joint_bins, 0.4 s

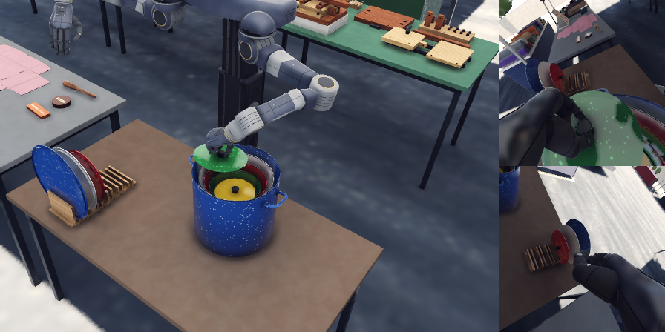R joints 86 92 -60 91 107 -94 -24, 401 -402 522, -11 -8 -99, 81 56 -14, 19, tips 51 87 76, 21 120 117, 4 123 122, -13 124 115, -30 109 99. L joints 79 79 -90 91 119 -83 -66, 383 296 343, -17 -6 -98, -20 98 -3, 11, tips 15 -29 124, 16 -64 125, 6 -45 63, -10 -43 56, -22 -41 51. Torso joints 671. Base. Camera 1377 1083 1345, -64 -43 -64, -59 81 5

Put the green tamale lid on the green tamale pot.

128 127 128 128 128 128 128 51 128 128 128 128 128 128 128 128 128 128 128 128 128 128 128 128 104 104 74 124 113 93 0 128 128 128 128 128 128 128 128 128 128 128 128 128 128 128 129 128 128 128
